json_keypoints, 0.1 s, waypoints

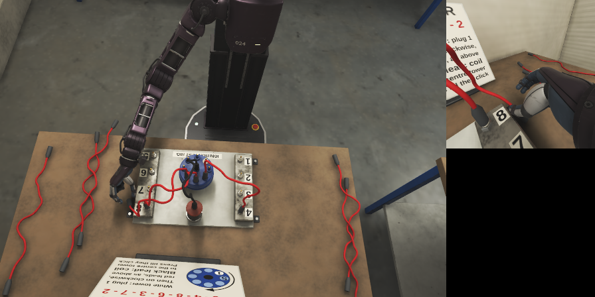R 624 -405 910, 62 31 -72, 50 -86 7, 34, tips 12 16 104, 19 63 105, 5 63 106, -8 34 55, -18 33 50. Base. Camera 983 -153 2069, -44 7 -90, -2 100 8
{"arm": {"points": [549.5, -441.9, 995.6, 610.8, -381.7, 907.6, 638.0, -428.0, 911.4], "thumb": [12.4, 16.3, 104.4], "index": [19.5, 62.7, 105.4], "middle": [5.0, 62.7, 105.6], "ring": [-8.4, 33.9, 55.2], "little": [-18.1, 33.2, 49.8]}, "base": [0.0, 0.0, 0.000]}

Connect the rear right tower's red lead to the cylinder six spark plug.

{"arm": {"points": [561.0, -436.2, 982.7, 622.0, -376.2, 894.4, 649.3, -421.8, 898.4], "thumb": [12.2, 15.9, 104.4], "index": [19.1, 62.5, 105.3], "ring": [-8.4, 33.8, 55.4], "little": [-17.6, 33.0, 49.4]}, "base": [0.3, 0.0, 0.000]}
